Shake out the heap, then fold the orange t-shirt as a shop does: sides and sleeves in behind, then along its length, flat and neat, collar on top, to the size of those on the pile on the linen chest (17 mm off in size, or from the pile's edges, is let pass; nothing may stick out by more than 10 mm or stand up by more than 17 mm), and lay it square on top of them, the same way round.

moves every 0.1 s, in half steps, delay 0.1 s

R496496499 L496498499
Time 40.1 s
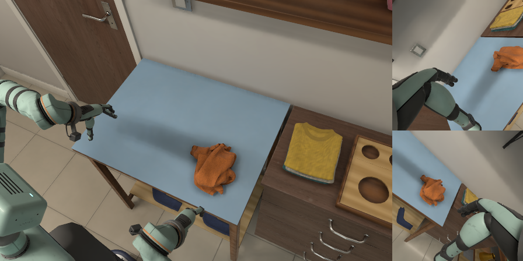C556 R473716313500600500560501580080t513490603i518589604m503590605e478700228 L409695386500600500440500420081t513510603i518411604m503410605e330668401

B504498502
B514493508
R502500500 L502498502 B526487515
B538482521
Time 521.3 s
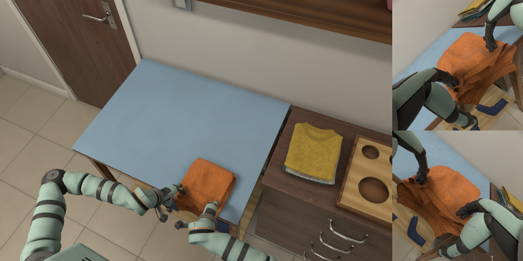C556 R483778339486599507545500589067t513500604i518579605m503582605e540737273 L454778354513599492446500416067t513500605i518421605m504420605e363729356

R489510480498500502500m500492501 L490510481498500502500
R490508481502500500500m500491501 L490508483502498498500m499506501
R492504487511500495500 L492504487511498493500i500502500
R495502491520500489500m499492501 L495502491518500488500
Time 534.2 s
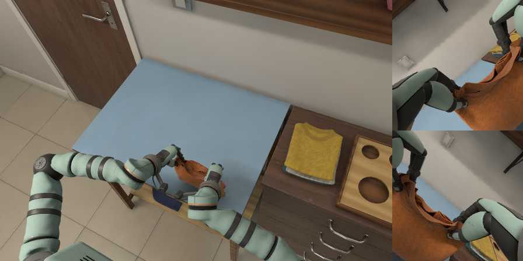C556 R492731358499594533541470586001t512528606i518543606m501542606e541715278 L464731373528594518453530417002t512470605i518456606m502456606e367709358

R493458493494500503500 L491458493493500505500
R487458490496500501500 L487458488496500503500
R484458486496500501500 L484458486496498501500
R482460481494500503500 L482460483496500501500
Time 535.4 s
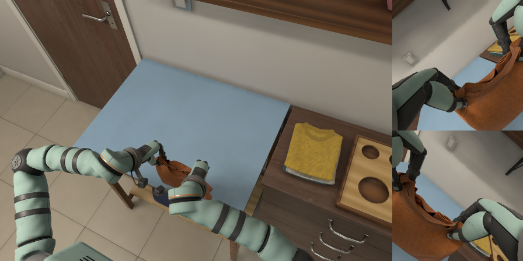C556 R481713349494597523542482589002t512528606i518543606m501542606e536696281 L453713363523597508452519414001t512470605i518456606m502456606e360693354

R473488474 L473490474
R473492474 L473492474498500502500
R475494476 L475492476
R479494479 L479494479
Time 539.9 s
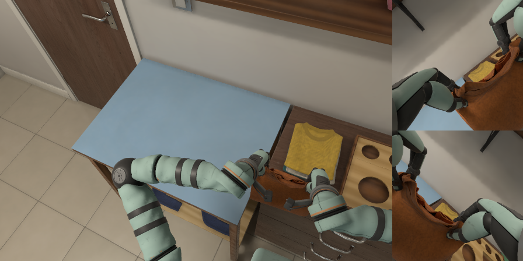C556 R560711341492597522537483591001t512528606i518543606m501542606e625687286 L531711353522597509457517411001t512470605i518456606m502456606e440689343

B553480502
B549482502
B543484502
B534487501
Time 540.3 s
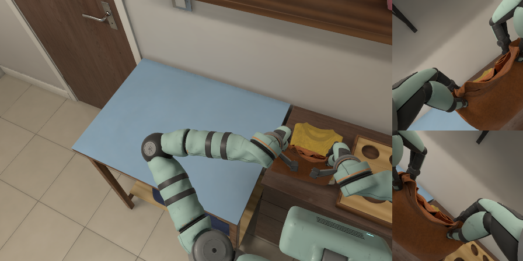C556 R579711361492597521536483592001t512528606i518543606m501542606e645686308 L549711373521597509458517411001t512470605i518456606m502456606e459688363

B522491500
B509496500
hold
hold
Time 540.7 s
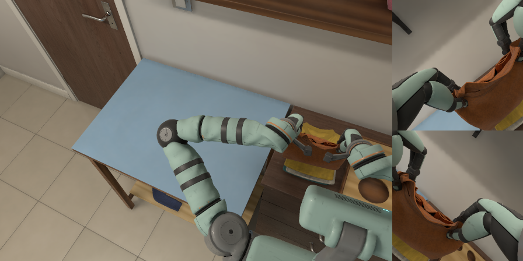C556 R585711367491597521536483592001t512528606i518543606m501542606e649686313 L556711380521597509458517411001t512470605i518456606m502456606e464688367

hold
hold
hold
hold
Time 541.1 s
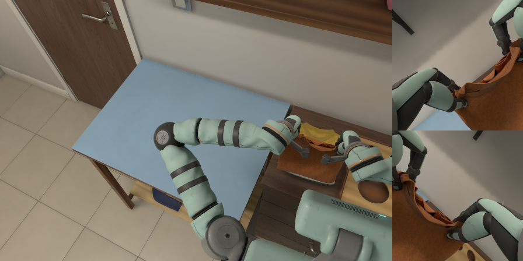C556 R584711366492597522536483592001t512528606i518543606m501542606e649687313 L555711379522597509458517411001t512470605i518456606m502456606e464689368

hold
hold
hold
hold
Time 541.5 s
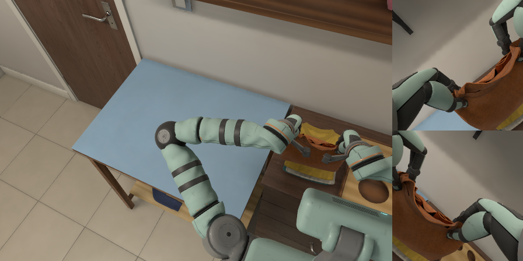C556 R584711366492597522536483592001t512528606i518543606m501542606e649686313 L555711379522597509458517411001t512470605i518456606m502456606e464689368

hold
hold
hold
hold
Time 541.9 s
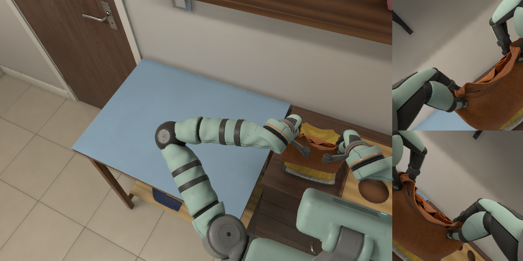C556 R584711367492597521536483592001t512528606i518543606m501542606e649686313 L555711379522597509458517411001t512470605i518456606m502456606e464689368

hold
hold
hold
hold
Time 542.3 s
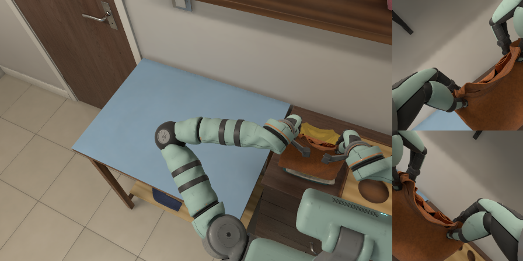C556 R584711367492597522536483592001t512528606i518543606m501542606e649686313 L555711379522597509458517411001t512470605i518456606m502456606e464689368

hold
hold
hold
hold
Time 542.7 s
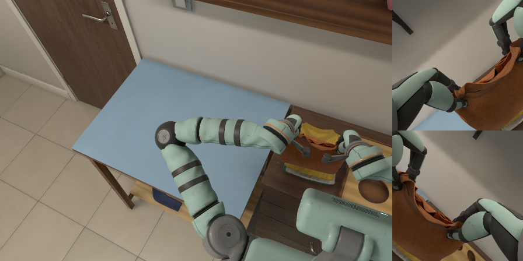C556 R584711367492597521536483592001t512528606i518543606m501542606e649686313 L555711379522597509458517411001t512470605i518456606m502456606e464689368

hold
hold
hold
hold
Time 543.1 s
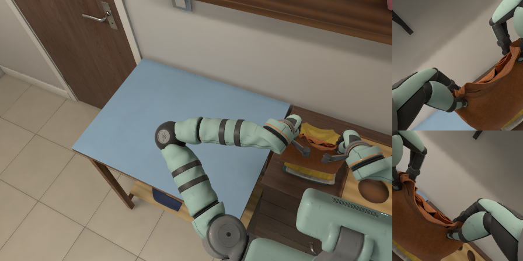C556 R584711367492597521536483592001t512528606i518543606m501542606e649686313 L555711379522597509458517411001t512470605i518456606m502456606e464689368

hold
hold
hold
hold
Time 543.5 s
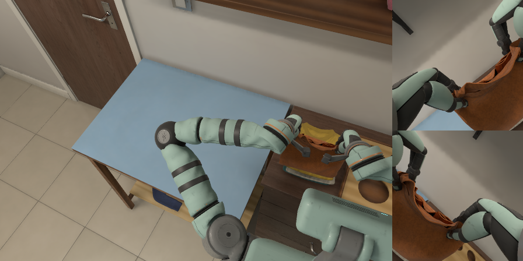C556 R584711367492597521536483592001t512528606i518543606m501542606e649686313 L555711379522597509458517411001t512470605i518456606m502456606e464689368

hold
hold
R503500494 L504502497
R507506491498500502500 L507506495498500502500
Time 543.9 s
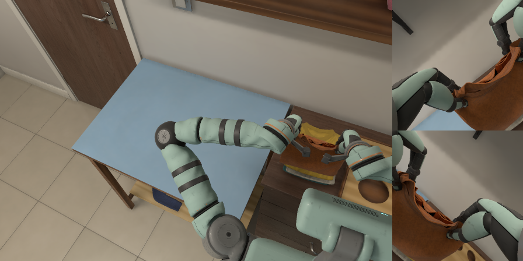C556 R584711366492597522536483592001t512528606i518543606m501542606e650687313 L555711379522597509458517411001t512470605i518456606m502456606e464689368

R510512489496500501500 L511512493
R512514489496500501500 L513516492496500501500
R509518491496500501500 L511520493496502503500
R507522493494500501500 L509524495496502503500
